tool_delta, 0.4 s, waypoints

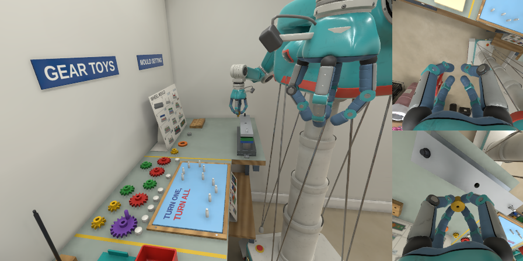R 210 310 1001, 0 100 0, -42 0 -91, 20, tips 0 -16 123, 17 0 122, 0 17 123, -16 0 123. L 179 95 266, 0 100 0, -76 0 65, 21, tips 0 18 123, 18 0 123, 0 -17 123, -17 0 123. Base. Camera 477, -3 37 93, 100 7 0

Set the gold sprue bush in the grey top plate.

R545520507500501503485t500516491i479500488m499476486r523500487 L500500500500500500501t500500499i500500500m500500500r499500500 B500500500
